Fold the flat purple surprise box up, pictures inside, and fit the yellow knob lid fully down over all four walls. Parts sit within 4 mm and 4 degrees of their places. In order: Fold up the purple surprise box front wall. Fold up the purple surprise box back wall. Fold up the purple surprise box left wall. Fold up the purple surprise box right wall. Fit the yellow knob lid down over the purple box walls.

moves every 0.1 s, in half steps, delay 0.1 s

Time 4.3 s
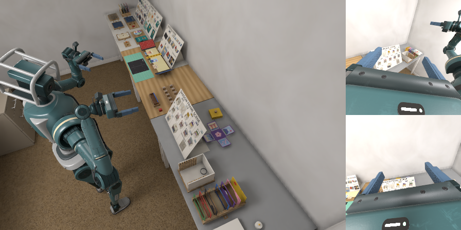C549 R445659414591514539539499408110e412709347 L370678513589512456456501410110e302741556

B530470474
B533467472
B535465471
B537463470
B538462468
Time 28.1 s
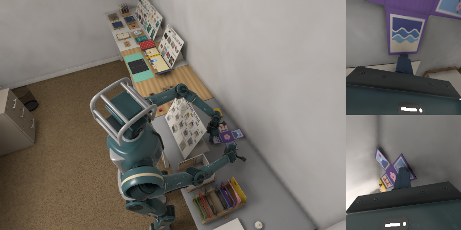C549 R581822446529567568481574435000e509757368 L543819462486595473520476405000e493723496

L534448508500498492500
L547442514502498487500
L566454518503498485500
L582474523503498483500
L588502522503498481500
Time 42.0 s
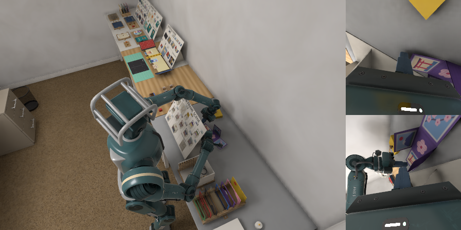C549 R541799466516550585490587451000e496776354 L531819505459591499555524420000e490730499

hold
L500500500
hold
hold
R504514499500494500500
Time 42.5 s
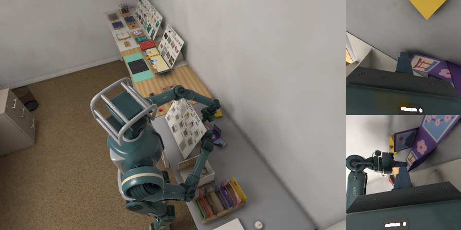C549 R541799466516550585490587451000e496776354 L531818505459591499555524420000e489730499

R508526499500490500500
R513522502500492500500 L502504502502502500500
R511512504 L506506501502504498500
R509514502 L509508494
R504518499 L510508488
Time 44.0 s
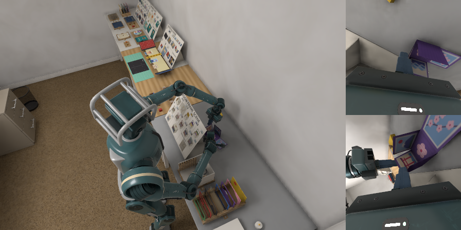C549 R543802467512548587493588453000e498774356 L544806488473596495558512419000e491720499

L537548450493500483500
L529558462495500485500
L518556476496498491500
L510546490
L505526495500500498500
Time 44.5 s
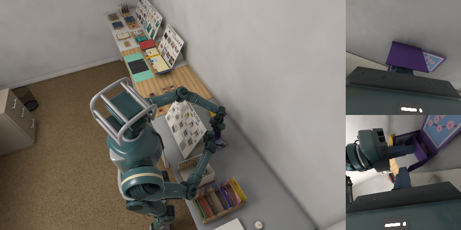C549 R544802467512548587493588453000e498774356 L551818477485598490560501420000e494727493

hold
L500506500
hold
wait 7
L500502500
L498488502
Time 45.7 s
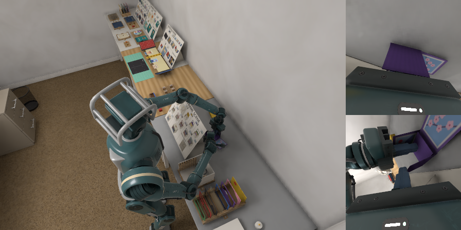C549 R543802467512548587493588453000e498774356 L552820477486599490560501420000e495729492

L497472507
L493458516501500504500
L486452521504500509500
L477454531505502513500
L472458538505502515500
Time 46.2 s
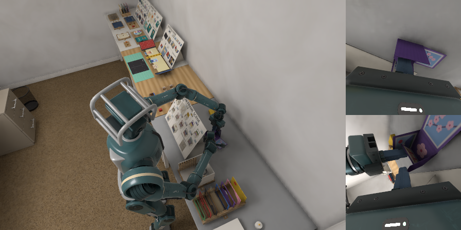C549 R544802467512548587493588453000e498774356 L549810480482598492559505420000e493724495

L475446539505502513500
L484434525504500509500
L521456470502500498500
L561490413499500484500
L585512380498500478500
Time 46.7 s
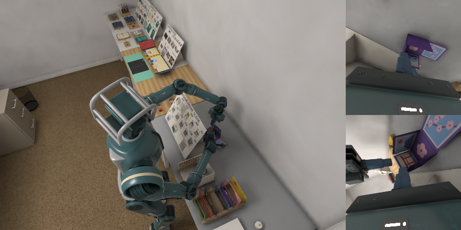C549 R543802467512548587493588453000e498774356 L549798481478597495558509419000e492716498

L589524377498498476500e546518418
L586548382496498470500e541530417
L575572398496498468500
L550590432497500474500
L527590469499500482500
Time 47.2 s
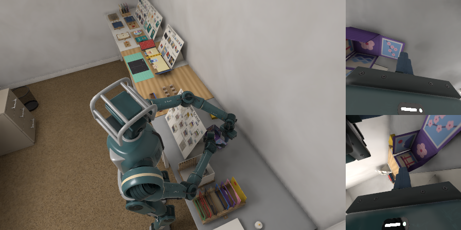C549 R544802467512548587493588453000e498774356 L570810451502600492559493420000e503724478

L512560490
L504524499
hold
hold
hold
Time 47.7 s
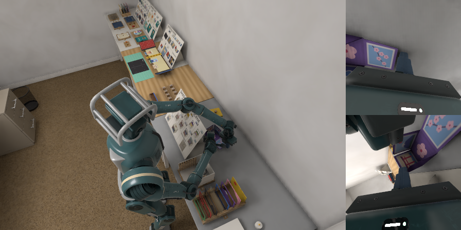C549 R544802467512548587493588453000e498774356 L572820449507599492559489420000e503732472

hold
L502502502
hold
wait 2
L497510507
L492514512500502500500
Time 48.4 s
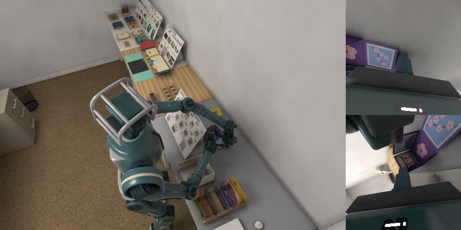C549 R544802467512548587493588453000e498774356 L572820449508599492559489420000e503732472

L492508512
L498494509
L496474511500500502500
L491458516501500504500
L483446528501500506500
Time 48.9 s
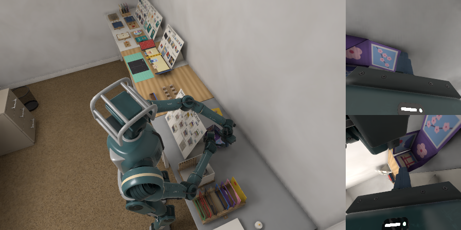C549 R543802467512548587493588453000e498774356 L570818452507599492558489419000e503730475

L473442542500500510500
L460456560500500512500
L449476577501500514500
L449506577501500514500
L456528567501500514500
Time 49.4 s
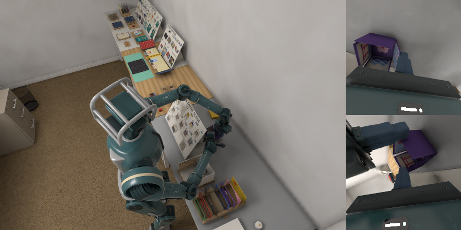C549 R543802467512548587493588453000e498774356 L560806466498600492559495419000e498720489

L465546551501500514500
L473556542500500512500
L484556525500502508500
L494546511
L499526504
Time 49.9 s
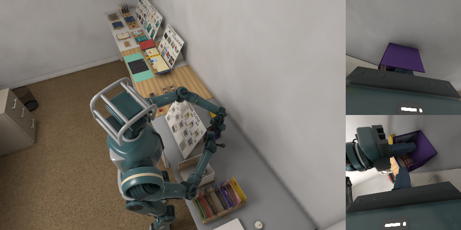C549 R543802467512548587493588453000e498774356 L553819477488599492558501419000e495727493

L500510502
hold
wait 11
L500500502
L502490500
L507468493500498498500
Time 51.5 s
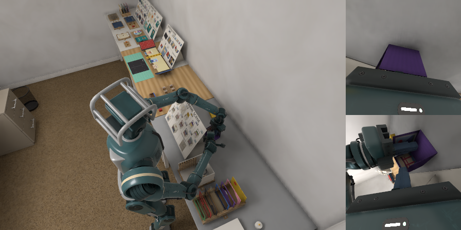C549 R543802467512548587493588453000e498774356 L553820477488599492558501419000e495729492

L515448481499498496500
L523446469500500492500
L527450458500500490500
L529442458500500490500e509458492
L526434465499500492500
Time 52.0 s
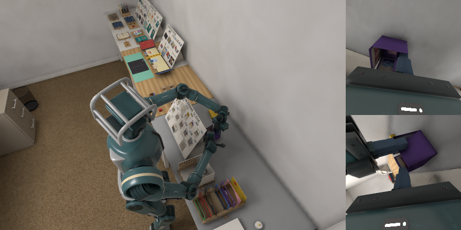C549 R544802467512548587493588453000e498774356 L558807470494600492559497419000e495721493

L515456481499500496500
L505486493
hold
hold
hold
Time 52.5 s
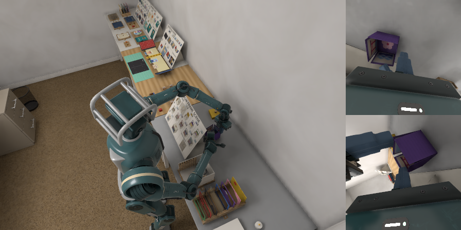C549 R544802467512548587493588453000e498774356 L560799466497600492559495419000e496715492

hold
L489502504499498496500
L477500506497496493500
L471506509497496493500
L473514509497496494500
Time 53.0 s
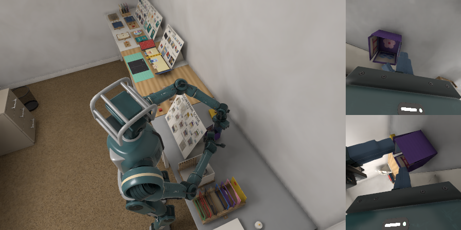C549 R544802467512548587493588453000e498774356 L557799467501600491560492420000e493714496

L485520505497498496500
L496518503
L500516500500500500500
L502512500
L502510498
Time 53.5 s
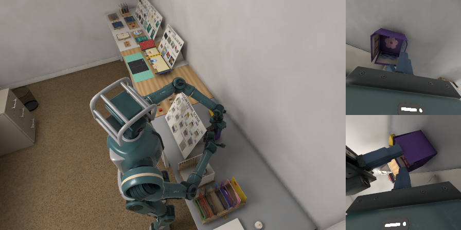C549 R543802467512548587493588453000e498774356 L554802467504599490561489421000e490715500

L502510498
L502506498
L500502500
L500490500
L501480506502500500500
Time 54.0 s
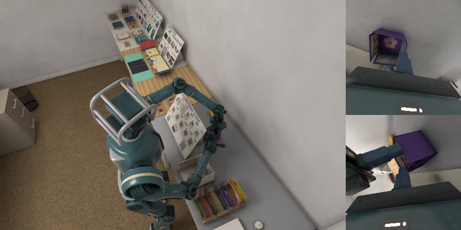C549 R544802467512548587493588453000e498774356 L554802467503599490561490421000e491715500

L508482529509502492500
L512492555514504487500
L514504564515504485500
L515512558514504487500
L509518535509502492500
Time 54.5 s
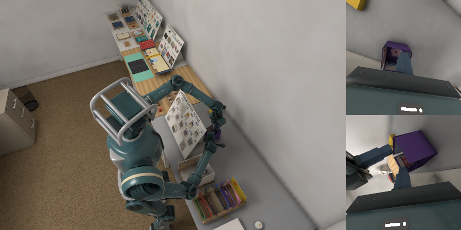C549 R544802467512548587493588453000e498774356 L557800478513599500558492419000e488712503

L504518509
L498514500
L495508497
L493508495
L493508495
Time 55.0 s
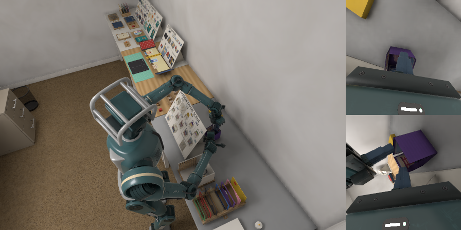C549 R543802467512548587493588453000e498774356 L557802480515599502557493418000e487713504

L493504495
L498500498
L500490500
L500482500e498482500
L500484500
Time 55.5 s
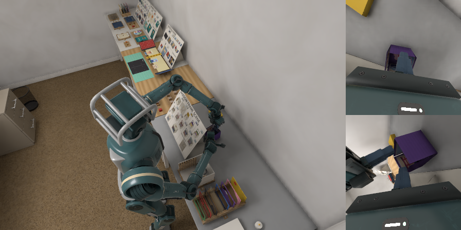C549 R544802467512548587493588453000e498774356 L556801479515599502557493418000e486712504

hold
hold
hold
L473500509502500498500
L446498516e457494541
L438502518502502498500e448506546
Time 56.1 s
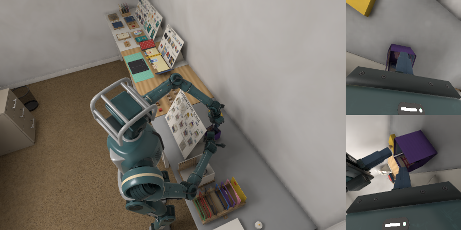C549 R544802467512548587493588453000e498774356 L553799480515599502557493418000e485709506

L446510516502502498500
L469516510502500498500
L491516504
L502514498
L505510495
